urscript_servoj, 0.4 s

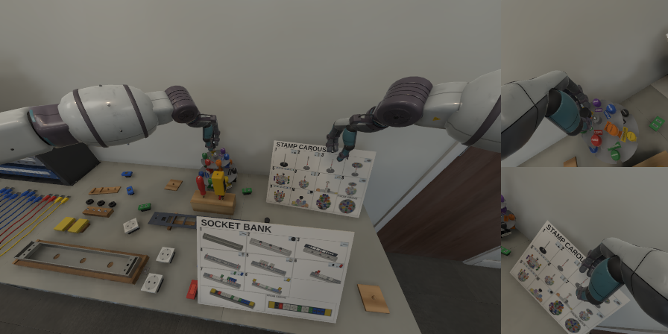R joints 142 67 -123 118 -111 55 -127, 687 -317 1088, -1 0 -100, 100 8 -1, 35, tips 21 30 153, 34 86 155, 9 86 155. L joints 112 48 -94 101 60 -60 51, 812 170 1037, 1 0 -100, -98 18 -1, 20, tips 21 -36 153, 33 -76 155, 9 -77 154. Torso joints 487. Base. Head 0 42. Camera 195 0 1458, 74 0 -67, 0 -100 0
servoj([2.4760, 1.1753, -2.1477, 2.0577, -1.9406, 0.9633, -2.2106]) # right
rq_move(179) # right
set_thumb([0.021, 0.030, 0.153]) # right
set_index([0.034, 0.086, 0.155]) # right
set_middle([0.009, 0.086, 0.155]) # right
servoj([1.9470, 0.8337, -1.6325, 1.7567, 1.0534, -1.0461, 0.8988]) # left
rq_move(211) # left
set_thumb([0.021, -0.036, 0.153]) # left
set_index([0.033, -0.076, 0.155]) # left
set_middle([0.009, -0.077, 0.154]) # left
set_torso([0.487])
set_base([0.000, 0.000, 0.0000])
set_head([-0.0004, 0.7342])

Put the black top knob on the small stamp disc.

servoj([2.4765, 1.1753, -2.1476, 2.0588, -1.9411, 0.9642, -2.2096]) # right
set_thumb([0.022, 0.030, 0.153]) # right
servoj([1.9268, 0.8223, -1.6345, 1.7512, 1.0304, -1.0370, 0.9131]) # left
rq_move(243) # left
set_thumb([0.022, -0.045, 0.151]) # left
set_index([0.033, -0.072, 0.154]) # left
set_middle([0.009, -0.074, 0.153]) # left
set_base([0.000, 0.000, -0.0001])
